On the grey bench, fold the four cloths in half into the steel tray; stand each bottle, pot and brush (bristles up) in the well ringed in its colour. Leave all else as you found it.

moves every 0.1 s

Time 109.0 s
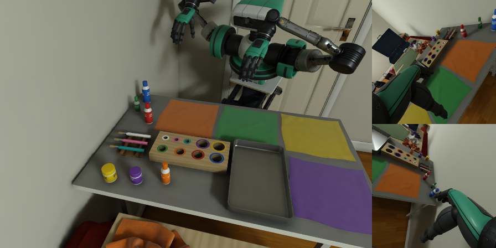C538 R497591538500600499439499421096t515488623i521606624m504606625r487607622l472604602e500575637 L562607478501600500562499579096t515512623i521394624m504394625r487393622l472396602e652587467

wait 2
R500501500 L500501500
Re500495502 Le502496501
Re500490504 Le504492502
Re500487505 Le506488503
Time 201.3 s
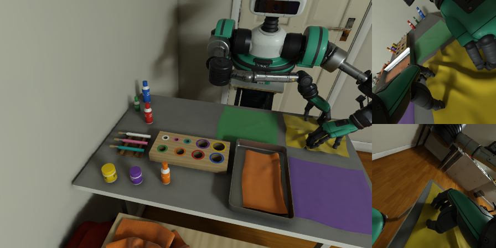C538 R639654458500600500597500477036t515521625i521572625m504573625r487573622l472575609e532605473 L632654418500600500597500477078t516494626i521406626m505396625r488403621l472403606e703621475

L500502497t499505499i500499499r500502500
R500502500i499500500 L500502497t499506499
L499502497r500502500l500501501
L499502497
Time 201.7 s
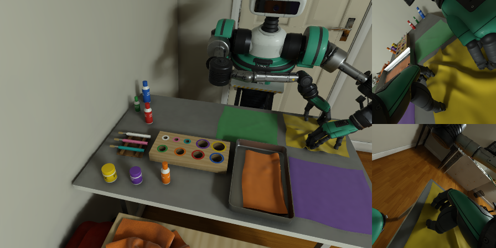C538 R639654458500600500597500477036t515521625i521572625m504573625r487573622l472575609e532605473 L631655418500600500597500477083t516499625i521405625m505397625r488405621l472404606e702621474

hold
R500503500 L499501497t499502499
L499502497
L499502497
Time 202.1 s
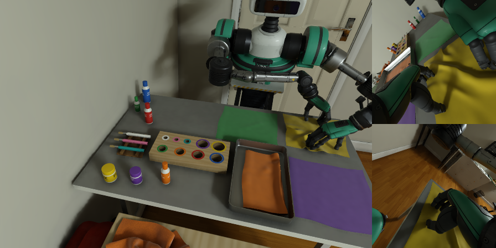C538 R639654458500600500597500477036t515521625i521572625m504573625r487573622l472575609e532605473 L631655417500600500597500477084t515501625i521405625m506398625r488405621l472405607e701622474

Lt500507499i500494500m498501500r500493500l500494497
L499502497t500507500
Lt500505500m497501501
R500502499i501501500 L499502497m497501501
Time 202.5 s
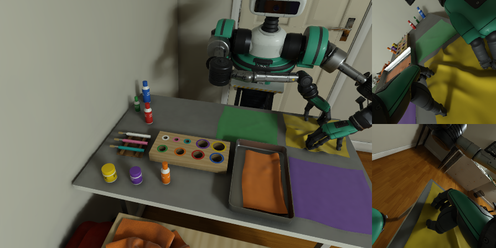C538 R639654458500600500597500477036t515521625i521572625m504573625r487573622l472575609e532605473 L630655417500600500597500476094t515508624i521399625m506399625r488399621l473400605e701622473

L499502497
Rt503501499 L499502497m497501501
R500503500 Lm496501501
hold
Rt501501500i500501500 L500502498
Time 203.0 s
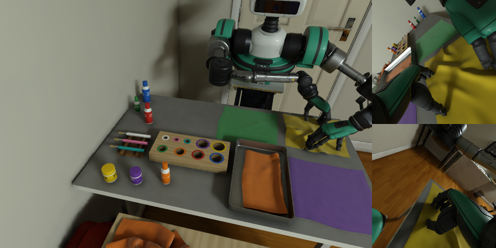C538 R639654458500600500597500477036t517522624i521572625m504573625r487573622l472575609e532605473 L630654416500600500597500476093t515507624i521399625m504399625r488399621l473400605e700622473

Rt499502500i500499500r500496500l500496500 Lm497500500
Rt499508499i499496500m500498500r500495500l500495500
Rt500514497i499493499m500496499
Rr500497500l501497500
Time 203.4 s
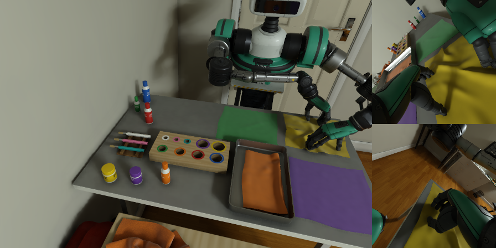C538 R639654458501600500597499477024t516531622i520570625m504570624r487568622l472570609e532605473 L630655416500600500597500476093t515507624i521399625m504399625r488399621l473400605e700622473

Rt500505500i500494499m500497500r500497500l501497500
Rt499499501r500497500
Rt499496502r500497500l500497500 L500500499500500500500t500497500i500504500m499504500r500504500l500503502
Ri500497500m500499500r500497500l500497500 L499500499t500491500i500509500m500509500r500509500l500508504
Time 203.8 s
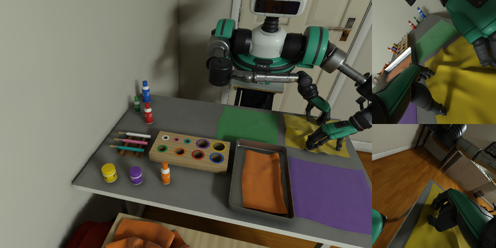C538 R639654458501600500597499477022t515532623i521569625m504568625r487565622l473567609e532605473 L630654416499600500597501476089t515505625i521402626m503401625r488401621l473402606e700622473

Rt500497501 L499500499500500499500t500488500i500511500m501512500r500512500l500510504
Rt500497501 L499499499t500489500i500511500m501512501r500512500l500508503
Rt500497501r500499500l500499500 L499498500t500489500i500511500m501512501r500512500l500510501
L499496500t500489500i500511500m500512500r500512500l500513500
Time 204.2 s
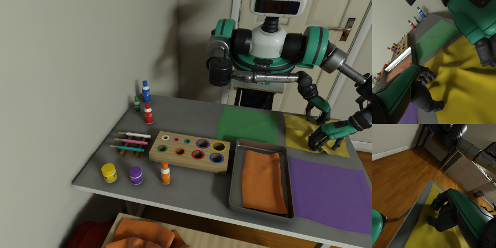C538 R639654458501600500597499477022t515530623i521569625m504567625r487563622l473565609e532605473 L629654416500600500597500476064t515493625i521415626m504413626r488415621l473413610e700623472

Rt500497501r500499500l500499500 L499495500500501499500t500490500i500511500m500512500r500512500l500511500
L498494500t500490500i500506500m500511500r500505500l500504500
L498495501500502500500t500498500i500506500m500506500r500504500l500503500
L497496501t500497500m500503500
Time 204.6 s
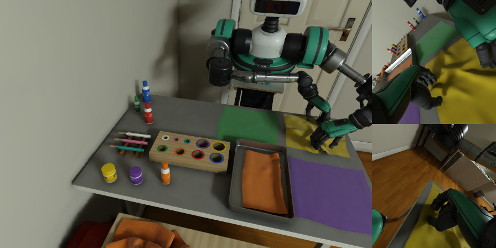C538 R639654458501600500597499477022t516531624i521568625m504567625r487562622l473564609e532605473 L629652416501600500597499474041t515482625i521426626m504426626r488426622l473424609e699622471

L496497501500502500500t500493499i500506499m500503499r500505500l500505500
L495498501500502500500t501477495i499512498m500507498r500501500l500501500
Rr500499500 L495499501500502500500t500495499i500502499m500502499l500499500
L495500501500502500500t500506501i500496501m500498501
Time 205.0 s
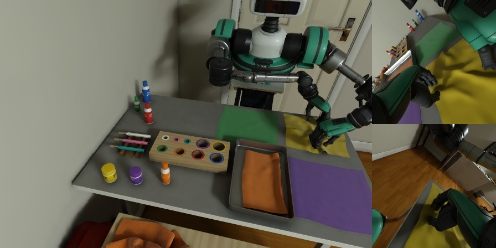C538 R639654458501600500597499477022t516531624i521568625m504567625r487561622l473564609e532605473 L627651417501600500596499472022t516469623i521433624m504431624r488427622l472426609e698623470

L495500501500502500500t499512502m500496501
L494500501500502500500
L494500501500502500500
Rl500499500 L494500501500502500500
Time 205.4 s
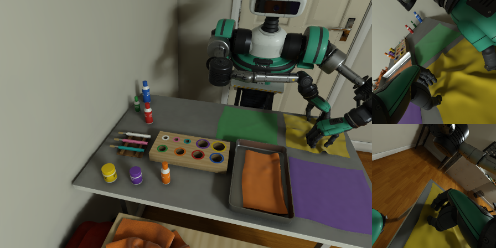C538 R639654458501600500597499477022t516531624i521568625m504567625r487561622l473564609e532605473 L625651417501600500595499469036t515479624i521428626m504427625r488427622l472425609e696624469

L495500501500502500500
L495500501500502500500
L496501501500502500500
L497503501
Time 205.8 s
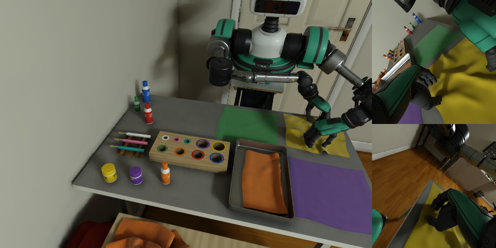C538 R639654458501600500597499477022t516531624i521568625m504567625r487561622l473563609e532605473 L623652417501600500594499466036t515479624i521428626m504427625r488427622l472425609e695625468

L497504501
L498504501
L499503500
L500502500
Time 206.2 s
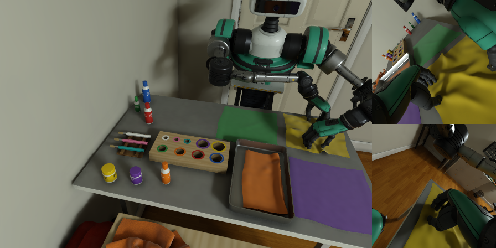C538 R639654458501600500597499477022t516531624i521568625m504567625r487561622l473563609e532605473 L623653418501600500594499466036t515479624i521428626m504427625r488427622l472425609e695625468

L500502500
hold
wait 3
L499501500
R498503500 L499502500
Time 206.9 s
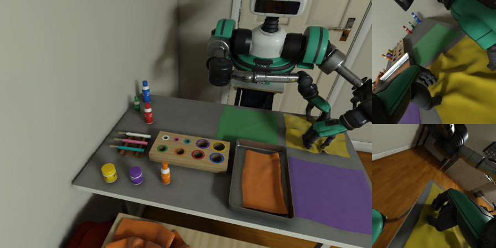C538 R639654458501600500597499477022t516531624i521568625m504567625r487561622l473563609e532605473 L623654418501600500594499466036t515479624i521428626m504427625r488427622l472425609e695625468

hold
R498504500 L500502500
L500502500
L500503500
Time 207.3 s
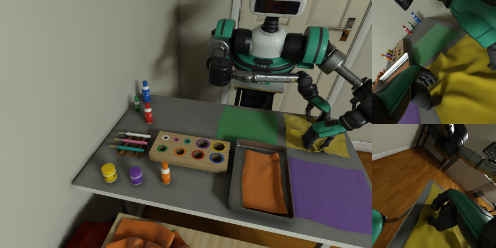C538 R639654458501600500597499477022t515531624i521568625m504567625r487561622l473563609e532605473 L622654418500600500594499466036t515479624i521428626m504428625r488427622l472425609e695626468

hold
hold
Li500499499
hold
Li500498500
R498503500
Lm500499501
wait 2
R499501500t500496500r500501500l500501500 Li500498501
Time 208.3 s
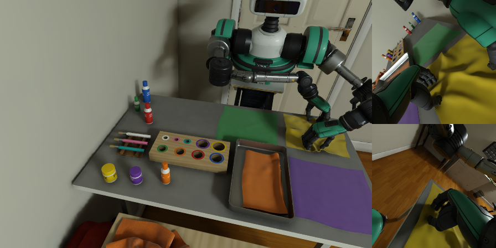C538 R639654458501600500597499477022t515531624i521568625m504567625r487561622l473563609e532605473 L622654418500600500594500466036t515479624i521428625m504428625r488427622l472425609e695626468

Rt500493501i500502501m500503501r500505500l500505500 Lm500499501
R499501499500501500500t500488501i500507501m500508501r500511500l500512500
R499500499t500486500i500511500m500511500r500515500l499516500
R500499499500502500500t500488500i501511500l500513500
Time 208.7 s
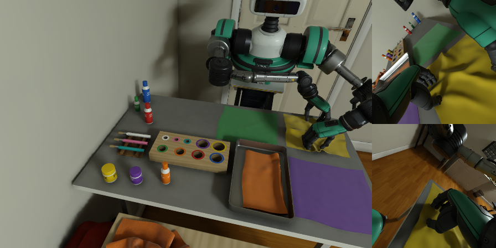C538 R639654458501600500597499476037t515521624i521572626m504574625r487572622l472574610e532605473 L622654418500600500594500466036t515479624i521428625m504428625r488427622l472425609e695626468

R500498500t499490500i501509500r500508500
R500497500500501501500t500496500
R500497499500501501500t500500501i500501500
R501499499500501500500t500502500i500498500 Li500497500
